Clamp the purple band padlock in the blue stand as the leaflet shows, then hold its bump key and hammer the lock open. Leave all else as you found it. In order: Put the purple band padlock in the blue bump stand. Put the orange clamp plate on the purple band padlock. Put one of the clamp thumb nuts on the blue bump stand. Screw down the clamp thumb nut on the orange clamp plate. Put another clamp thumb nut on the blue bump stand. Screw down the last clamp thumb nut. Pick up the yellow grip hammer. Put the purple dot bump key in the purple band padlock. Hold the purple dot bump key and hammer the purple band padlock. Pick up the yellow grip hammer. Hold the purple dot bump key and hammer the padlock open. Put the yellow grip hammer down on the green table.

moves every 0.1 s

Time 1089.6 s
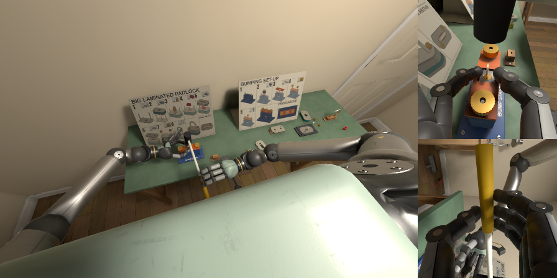C558 R495643290408511463494401487011t500484645i523515646m500514646r477513647e622586297 L472661337589531532533503406013t500517645i523398629m500486646r477398630e389613244 E484558

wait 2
Lm500501500
Lt500501500m500504500
hold
Lm500505500
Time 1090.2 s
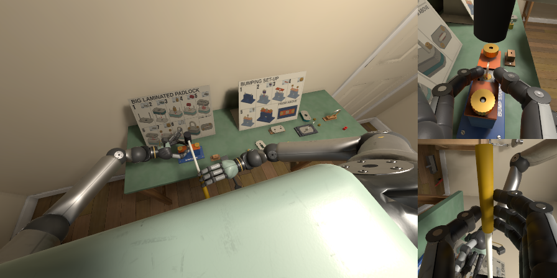C558 R495643290408511463494401487011t500484645i523515646m500514646r477513647e622586297 L472661337589531532533503406011t500517645i523398629m500489646r477398630e389613244 E484558

Lm500505500
Lm500505500
Lm500502500
Lt500494498m500508496r500500499
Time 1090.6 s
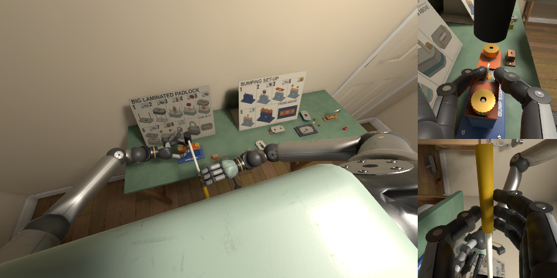C558 R495643290408511463494401487011t500484645i523515646m500514646r477513647e622586297 L472661337589531533533503406007t500518645i523398629m500493647r477398630e389613244 E484558

Ri500487494r500489496 Lt500487495i500503503m500519489r500503502
Lt500479491i500506505m500529482r500505504
Lt500478489i500508506m500530480r500506504
Lt500478489i500506505r500504503
